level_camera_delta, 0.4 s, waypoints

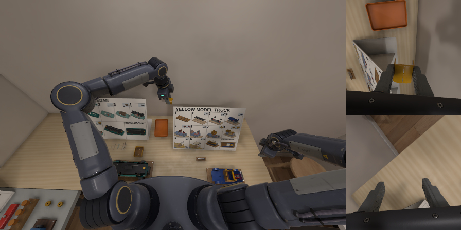R 511 650 273, 25 95 21, -55 32 -77, 66. L -25 487 506, 18 97 15, 14 -18 97, 33. Base. Camera 1582, 0 78 62, 100 0 0

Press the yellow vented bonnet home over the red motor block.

R500500500500500500500 L503484447514495498467 B500500500
